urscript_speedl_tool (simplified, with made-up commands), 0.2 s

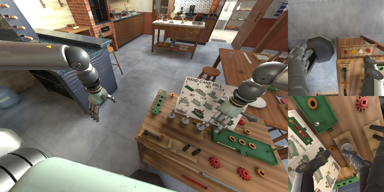R 425 488 286, 0 100 1, -77 0 -64, 25, tips 0 -23 145, 23 99 133, 0 20 146, -23 101 130. L -229 455 338, 1 100 0, 54 -1 84, 126, tips 0 76 145, 23 -74 147, 0 -74 147, -23 -74 147. Base. Camera 678, 0 72 69, 100 0 0

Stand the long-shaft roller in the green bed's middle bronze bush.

right: speedl(in_tool([-0.206, 0.113, -0.021, -0.02, 0.00, -0.41]), a=5)
right: rq_move(199)
right: set_thumb([0.000, 0.000, 0.000])
right: set_index([0.000, -0.005, 0.007])
right: set_middle([0.000, 0.000, 0.000])
right: set_ring([0.000, 0.000, 0.000])
left: speedl(in_tool([0.000, 0.000, 0.000, 0.00, 0.00, 0.00]), a=5)
left: rq_move(0)
left: set_thumb([0.000, 0.000, 0.000])
left: set_index([0.000, 0.000, 0.000])
left: set_middle([0.000, 0.000, 0.000])
left: set_ring([0.000, 0.000, 0.000])
set_base([0.000, 0.000, 0.00])
